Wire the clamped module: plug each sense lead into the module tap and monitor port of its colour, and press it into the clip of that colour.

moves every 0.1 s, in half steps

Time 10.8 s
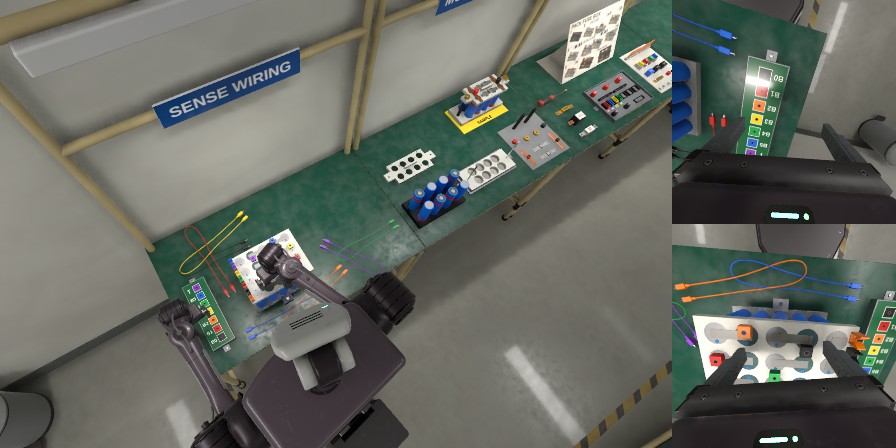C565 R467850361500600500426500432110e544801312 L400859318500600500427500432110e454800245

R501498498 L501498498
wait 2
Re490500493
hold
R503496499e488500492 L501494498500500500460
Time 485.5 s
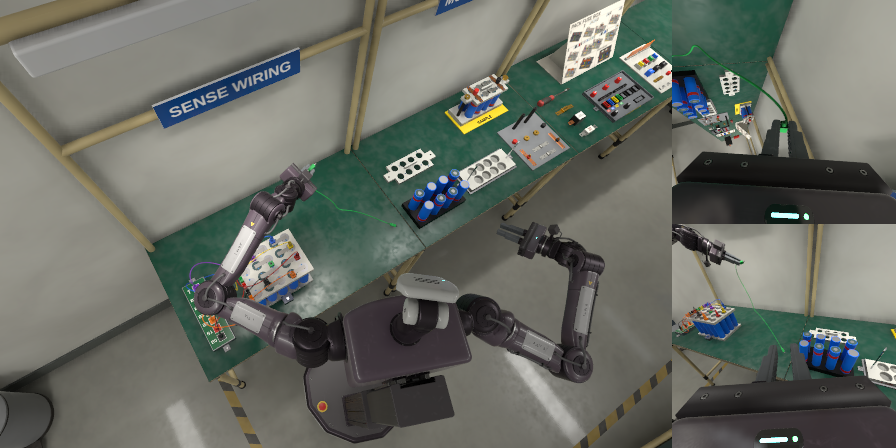C565 R654800396422534553556500583018e679783286 L492786438532549581427458554011e434779323

L438382515503498485500e500458512
L438380515503498485500
L438378515503498485500
L437388509504500486500
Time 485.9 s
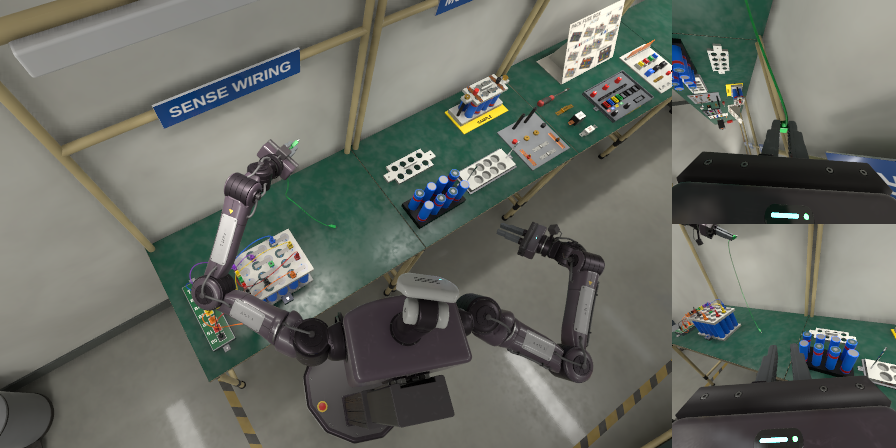C565 R654800396422534553556500583018e679783286 L479760442536544582422465553011e434770327

L424434482511500486500
L408484450520502484500
L395512430527502484500
L391520422527504484500
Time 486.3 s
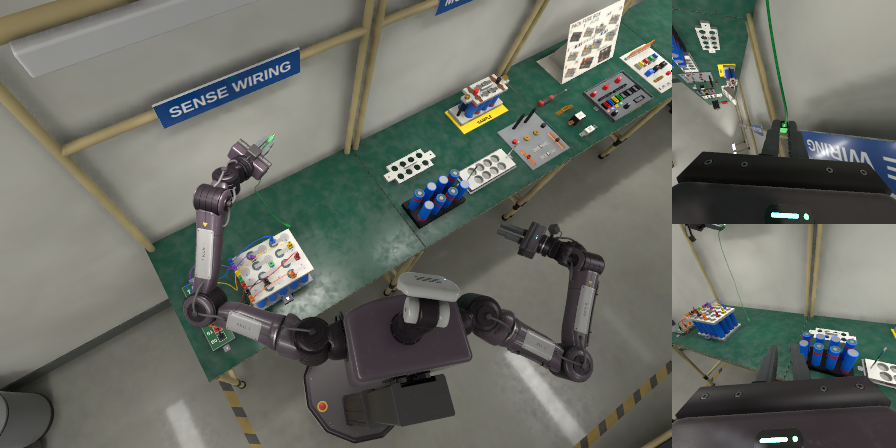C565 R654800396422534553556500583018e679783286 L460752434541529587419468549011e428773311

L393524422525504487500e481486352
L397526424523504491500
L401528424515502495500
L400530423
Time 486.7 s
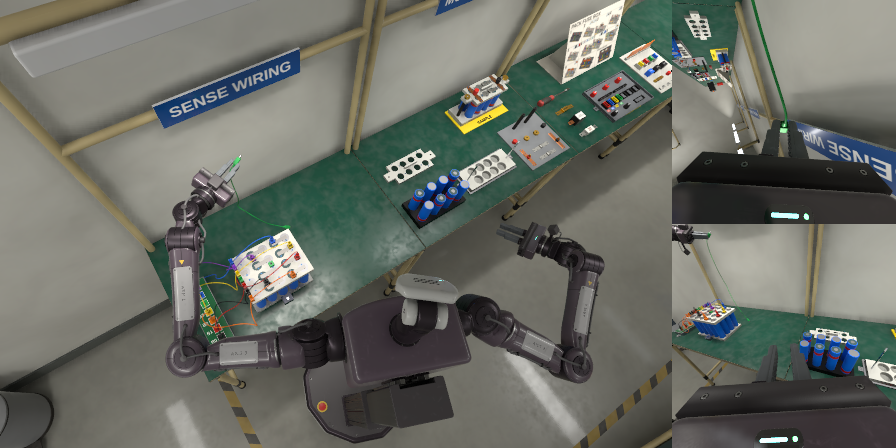C565 R654800395422534553556500583018e679783287 L437758418545513589418467546011e427763281

L395532423496500507500e515454448
L392536423489498514500e513470465
L391536425482496517500
L391538422478496519500
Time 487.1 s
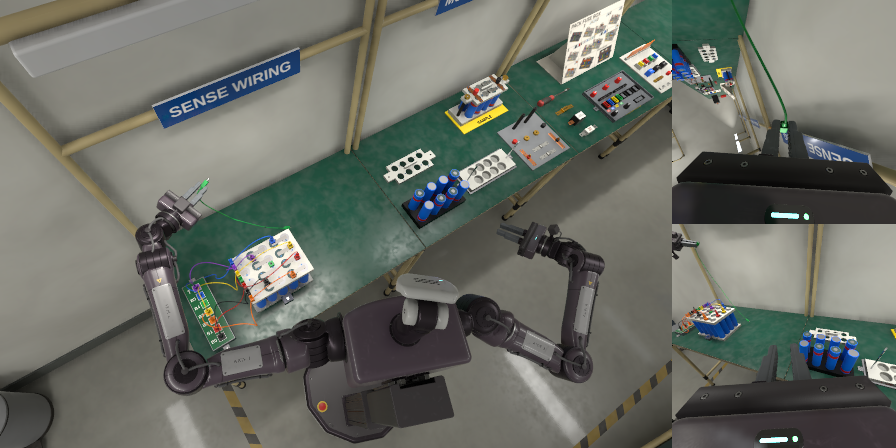C565 R654800396422534553556500583018e679783287 L413766401542523588420463548011e430754272

L398538422479498522500
L409538427482500524500
L448544440496510536500
L487552451509522549500
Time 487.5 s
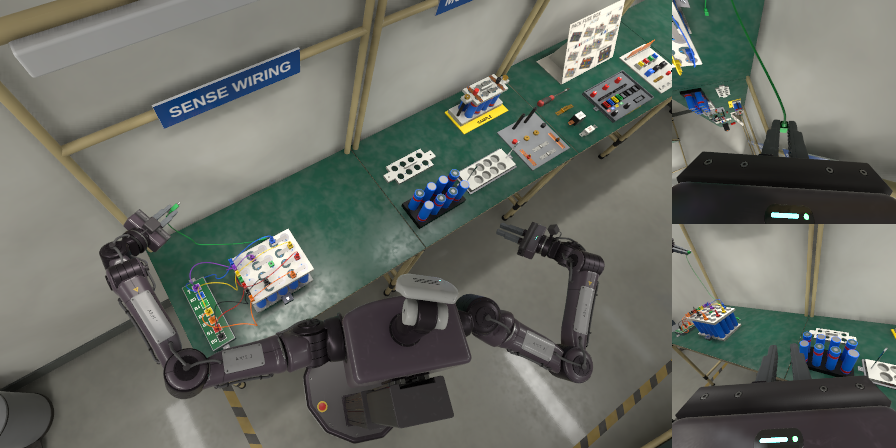C565 R654800396422534553556500583018e679783287 L395774387537539584427457552011e432746271

L504558453515528557500
L507558449516532560500
L505560448516534560500
L504562450516534560500
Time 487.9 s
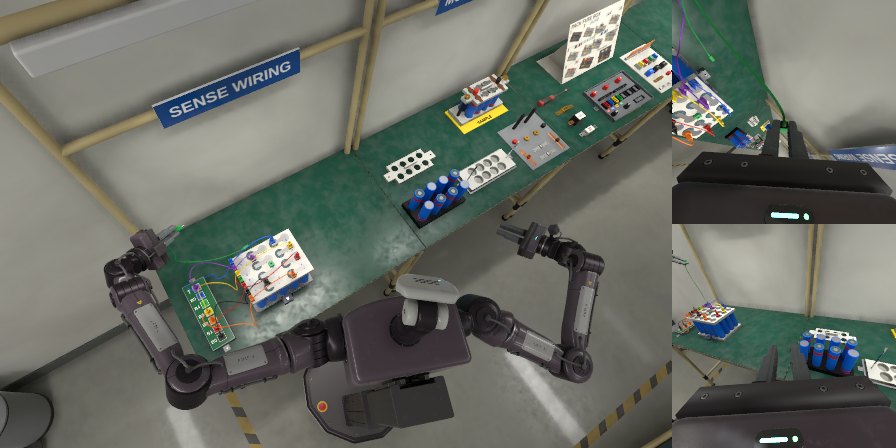C565 R654800396422534553556500583018e679783287 L395789375536547580471424558011e435742267

L505564451519536560500
L504562450519538560500
L504562450517538559500
L504562450515540557500
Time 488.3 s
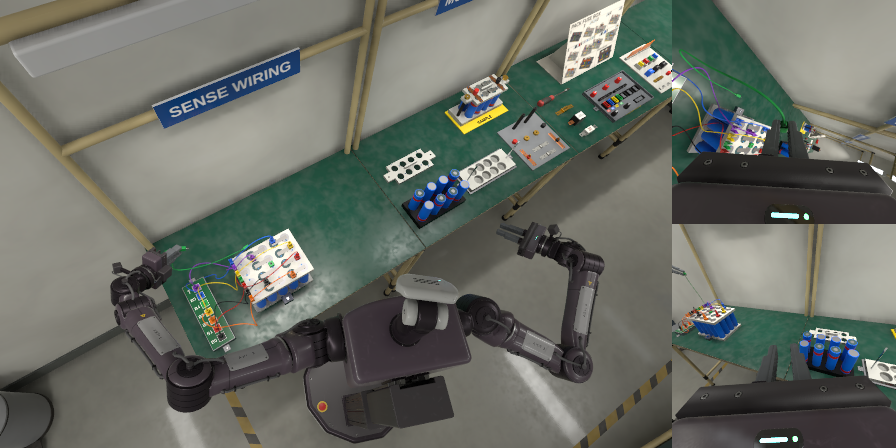C565 R654800396422534553556500583018e679783287 L396803365536553577524415548011e437738266

L507562449516540556500
L505562448516540556500
L504560450516542556500
L502560449516544556500
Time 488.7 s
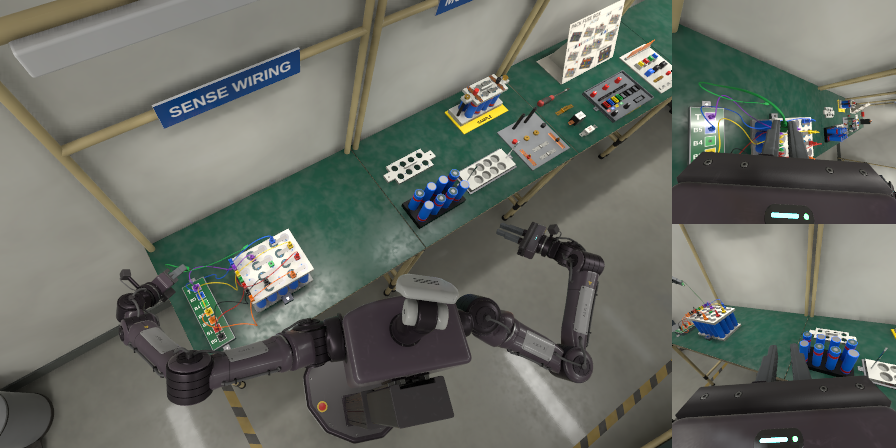C565 R654800396422534553556500583018e679783287 L397817354535559573569431523011e437735270

L504562450517544554500
L504562450516546553500
L505562448514546552500
L504562450515546550500
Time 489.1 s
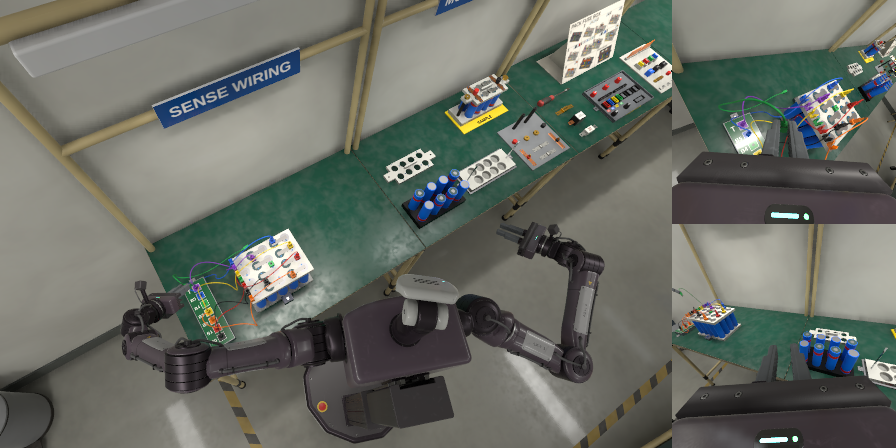C565 R654800396422534553556500583018e679783287 L397830343534565568593464488011e435736275

L504564453515544548500
L503572459513538542500
L502598471509528530500
L502620482504518519500
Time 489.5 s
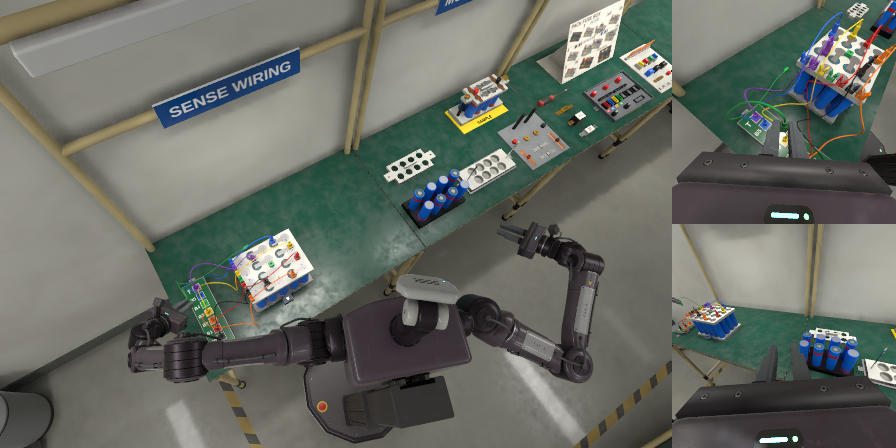C565 R654800396422534553556500583018e679783287 L398848335533569565591495460011e431744279

L501622491502508511500
L499608494
L501582498
L502554497
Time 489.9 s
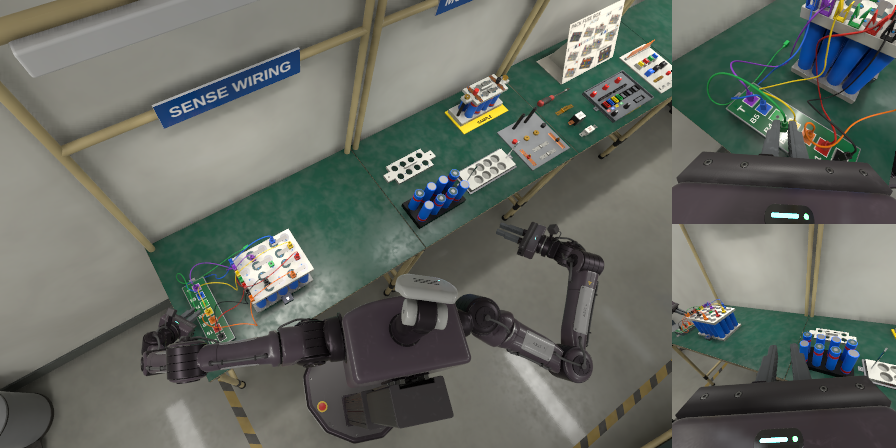C565 R654800396422534553556500583018e679783287 L398870334532569565590499456011e427763280

L502526497
hold
hold
hold
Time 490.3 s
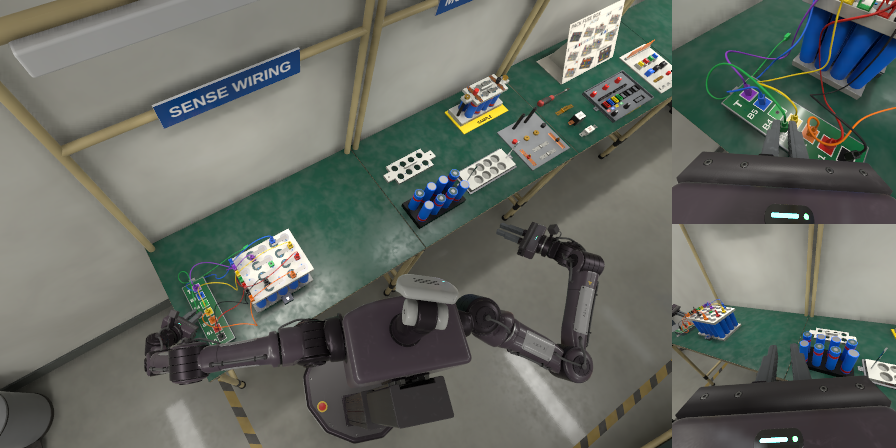C565 R654800396422534553556500583018e679783287 L398875334532570565590500456011e427766280

hold
hold
hold
L502498501
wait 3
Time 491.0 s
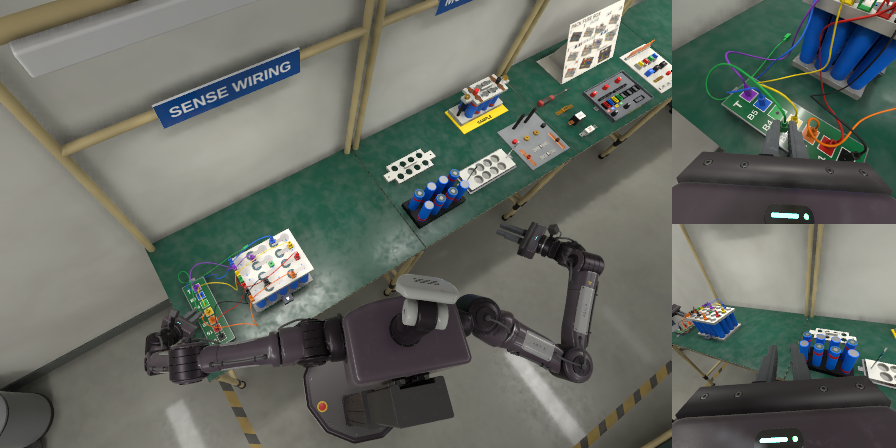C565 R654800396422534553556500583018e679783287 L398875334532570565590500456011e427766280

L503500521
L508502543503502499500
L508508546
L507514538
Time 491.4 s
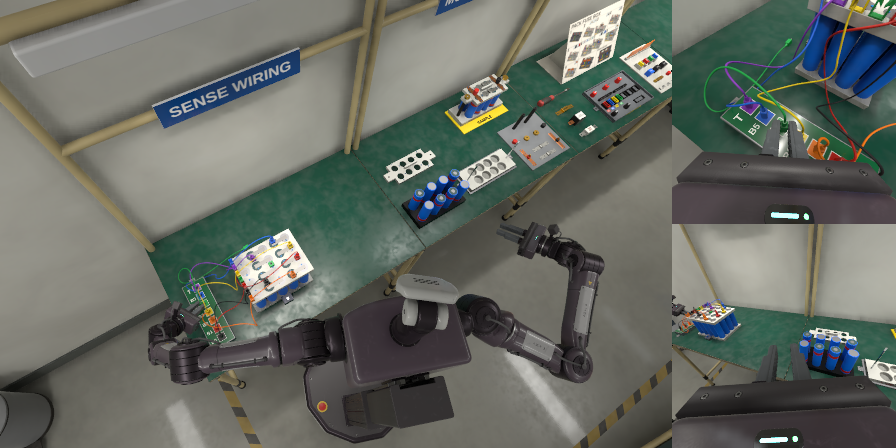C565 R654800396422534553556500583018e679783287 L399877342533569565590500455011e427768280

L505516522
L503516507
L503520499
L503528499
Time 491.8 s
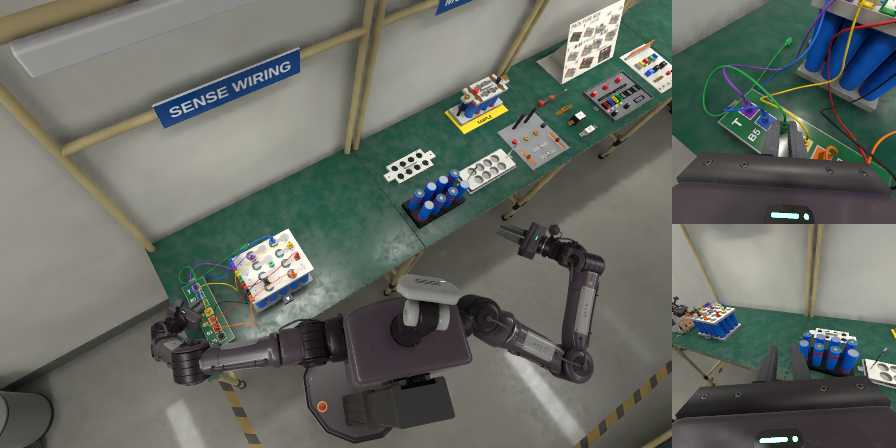C565 R654800395422533553556500583018e679783287 L399879344533568566589500455011e427771280

L503540499
L503550499
L504548498
hold
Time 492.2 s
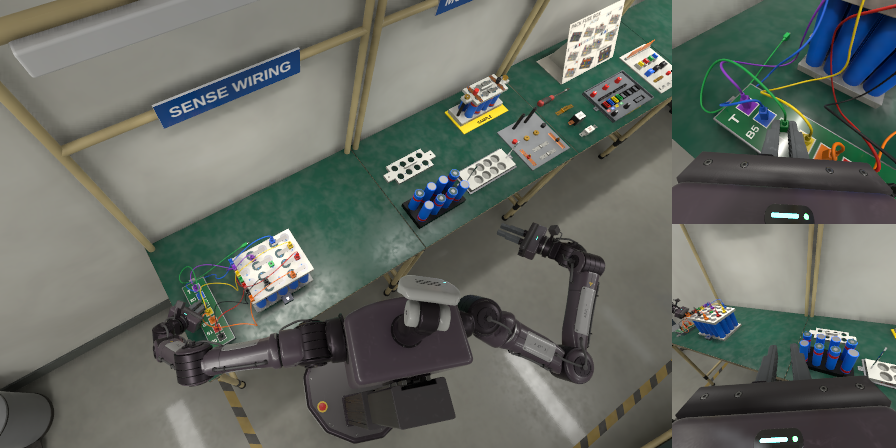C565 R654800395422533553556500583018e679783287 L399883344533567566589500455011e428776280

L503522499
hold
hold
hold
L501508498
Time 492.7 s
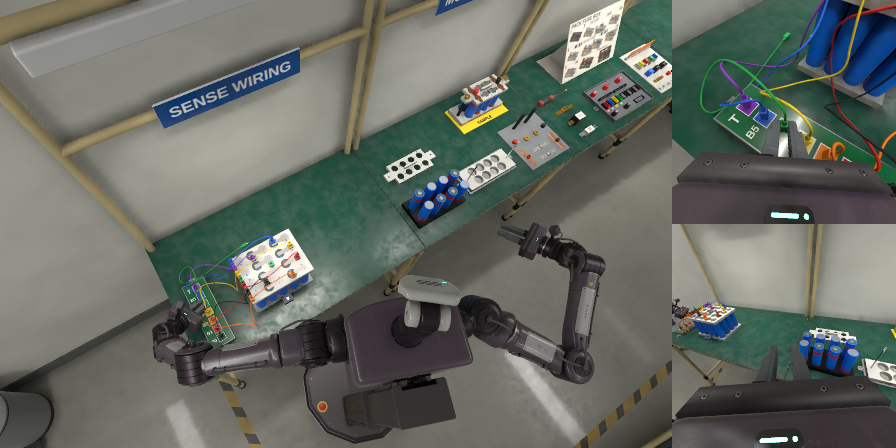C565 R655800395422533553556500583018e679783287 L399883344533567566589501455011e428776280

L501496498
L501494498
hold
hold
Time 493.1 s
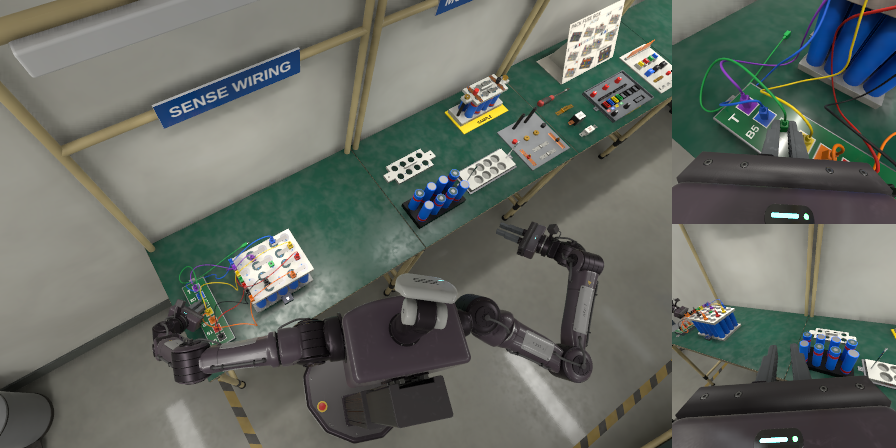C565 R654800396422534553556500583018e679784287 L399882344533569565590500456011e427773280

L501492498
L501494498
L501496498
L501498498502500501510
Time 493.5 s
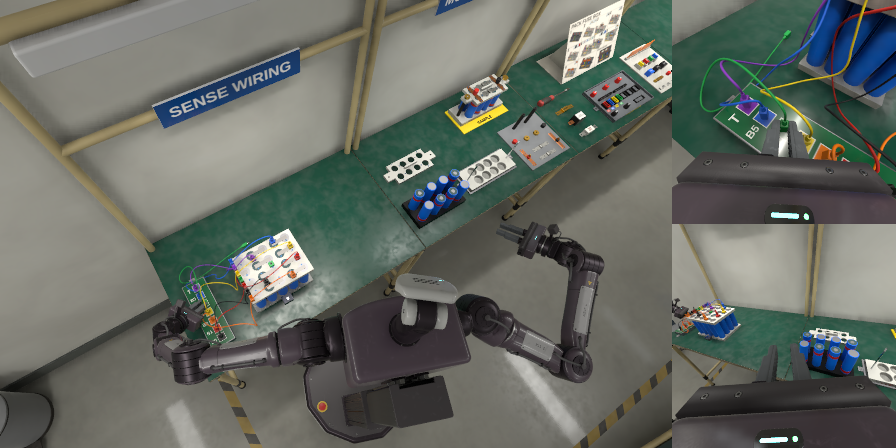C565 R654800396422534553556500583018e679783287 L399882344532569565590500456011e427773280

L502498497502500501507
hold
hold
L500496496
